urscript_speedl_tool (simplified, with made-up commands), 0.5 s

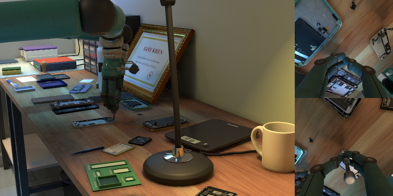R -111 329 1226, 0 100 0, -34 0 -94, 3, tips 0 -9 145, 12 9 146, -12 13 145. L -137 354 1381, -20 95 -23, -34 -29 -90, 0, tips 0 6 145, 12 -4 146, -12 -3 146. Base. Camera 391, -1 25 97, 100 2 0

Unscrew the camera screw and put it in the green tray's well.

right: speedl(in_tool([0.000, 0.001, -0.003, 0.00, 0.00, 0.00]), a=5)
right: rq_move(255)
right: set_thumb([0.000, -0.012, 0.008])
right: set_index([0.000, 0.009, 0.004])
right: set_middle([0.000, 0.008, 0.006])
left: speedl(in_tool([0.000, 0.000, 0.000, 0.00, 0.00, 0.00]), a=5)
left: rq_move(255)
left: set_thumb([0.000, 0.000, 0.000])
left: set_index([0.000, 0.000, 0.000])
left: set_middle([0.000, 0.000, 0.000])
set_base([0.000, 0.000, 0.000])
